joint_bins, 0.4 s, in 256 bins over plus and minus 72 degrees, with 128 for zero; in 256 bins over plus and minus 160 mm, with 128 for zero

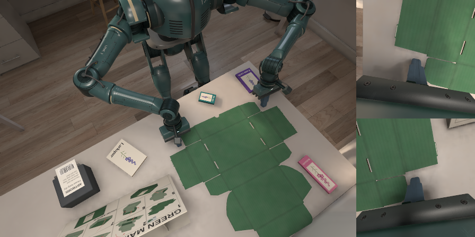R joints 84 50 -93 102 -110 72 53, 525 -226 15, 32 1 -95, 5 -100 1, 0. L joints 82 48 -90 107 -114 77 64, 506 206 15, 31 2 -95, 5 -100 -1, 0. Torso joints 275. Base. Camera 774 -314 836, -39 15 -91, 39 92 -2

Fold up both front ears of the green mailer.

128 125 128 129 127 130 132 1 128 124 129 128 128 130 131 0 128 128 128 128
